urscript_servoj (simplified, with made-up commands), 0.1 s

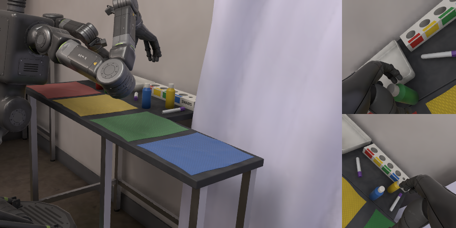R joints -4 75 59 135 89 -103 33, 320 -390 208, 0 0 -100, 100 0 0, 96, tips 15 -12 123, 21 106 124, 4 106 125, -13 107 122, -28 104 102. L joints 101 8 -92 109 55 -89 93, 440 -88 70, 0 0 -100, -99 17 0, 59, tips 15 -9 124, 24 -83 125, 7 -84 125, -10 -40 66, -22 -39 60. Torso joints 191. Base. Camera -780 -1423 445, 75 60 -28, 64 -77 7
right: servoj([-0.0637, 1.3104, 1.0306, 2.3526, 1.5575, -1.7985, 0.5679])
right: rq_move(0)
right: set_thumb([0.015, -0.012, 0.123])
right: set_index([0.021, 0.106, 0.124])
right: set_middle([0.004, 0.106, 0.125])
right: set_ring([-0.013, 0.107, 0.122])
right: set_little([-0.028, 0.104, 0.102])
left: servoj([1.7652, 0.1345, -1.5992, 1.9085, 0.9602, -1.5600, 1.6220])
left: rq_move(99)
left: set_thumb([0.015, -0.009, 0.124])
left: set_index([0.024, -0.083, 0.125])
left: set_middle([0.007, -0.084, 0.125])
left: set_ring([-0.010, -0.040, 0.066])
left: set_little([-0.022, -0.039, 0.060])
set_torso([0.191])
set_base([0.000, 0.000, 0.0000])

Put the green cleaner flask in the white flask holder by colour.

left: rq_move(118)
left: set_thumb([0.015, -0.014, 0.124])
left: set_index([0.024, -0.078, 0.125])
left: set_middle([0.007, -0.079, 0.125])
left: set_ring([-0.010, -0.041, 0.066])
left: set_little([-0.021, -0.038, 0.060])
